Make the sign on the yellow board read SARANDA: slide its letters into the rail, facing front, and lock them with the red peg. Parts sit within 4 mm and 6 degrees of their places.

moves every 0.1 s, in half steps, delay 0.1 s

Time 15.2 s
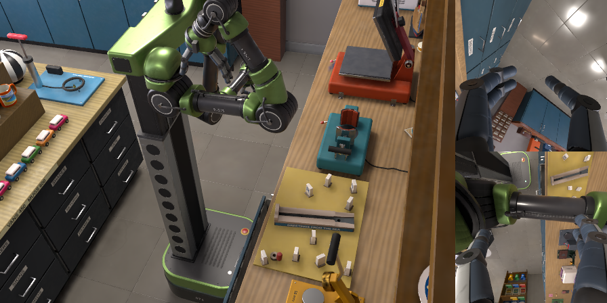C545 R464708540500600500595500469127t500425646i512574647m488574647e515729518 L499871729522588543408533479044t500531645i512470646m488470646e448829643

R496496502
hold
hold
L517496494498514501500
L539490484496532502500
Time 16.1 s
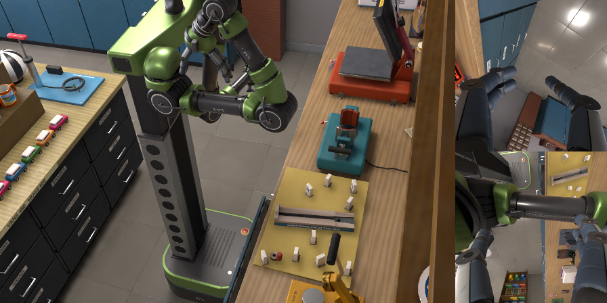C545 R464707540500600500595500469127t500425646i512574647m488574647e515728518 L510869723530590532405530508044t500531645i512470646m488470646e447830648

L611466391496622520500
L597466380500622522500
L581464374502622523500
L566462370505622524500
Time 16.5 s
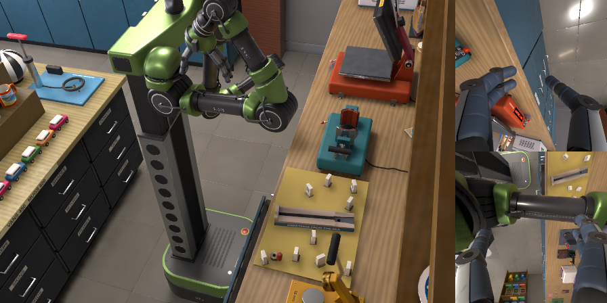C545 R464707540500600500595500469127t500425646i512574647m488574647e515728518 L531863704533594506430520569044t500531645i512470646m488470646e448831657

L550460369510622524500
L537460371512622525500
L526458374517618525500
L518458385520610524500
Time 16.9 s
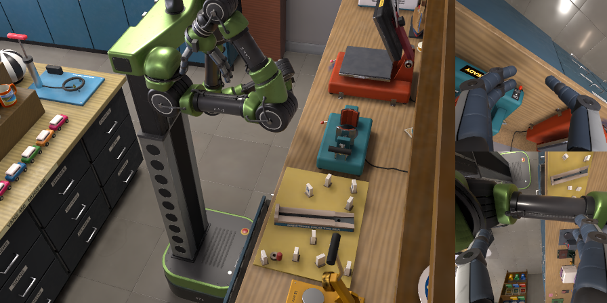C545 R464707540500600500595500469127t500425646i512574647m488574647e515728518 L541857681516598493493509599044t500531645i512470646m488470646e452832664

L507466410518588518500
L502476439512560512500
L498486468505532506500
L498494487501514502500
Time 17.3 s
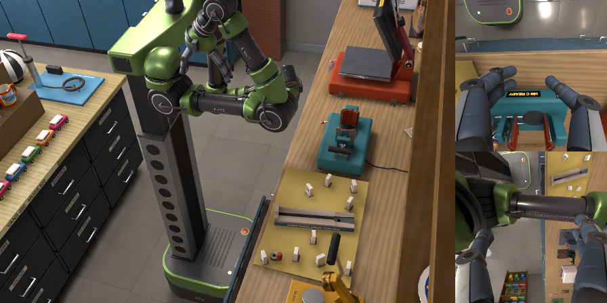C545 R464707540500600500595500469127t500425646i512574647m488574647e515728518 L543851664501600499546500589044t500531645i512470646m488470646e458833666

hold
hold
L498498501
B500500499
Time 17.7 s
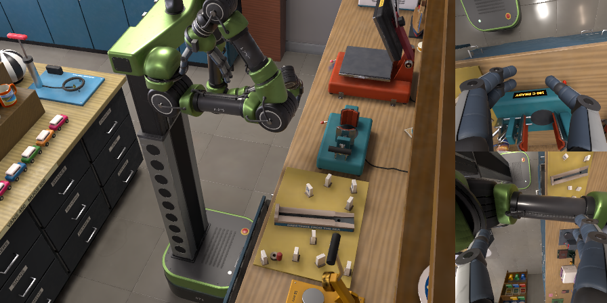C545 R464707540500600500595500469127t500425646i512574647m488574647e515728518 L543850663500600500552500586044t500531645i512470646m488470646e458833666

B500498493
B499494482
B498490469
B497486456
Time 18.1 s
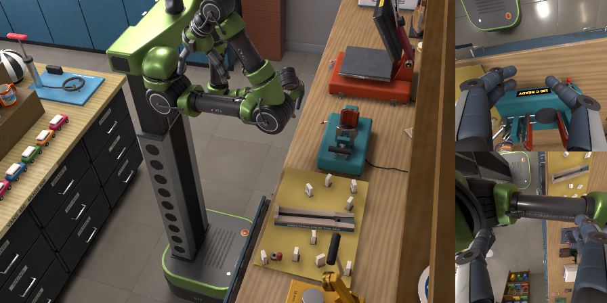C545 R461707539500600500594500465127t500425646i512574647m488574647e512728515 L544851658500600499555501584044t500531645i512470646m488470646e459833664

B497482446
B496479437
B495478431
B495477426
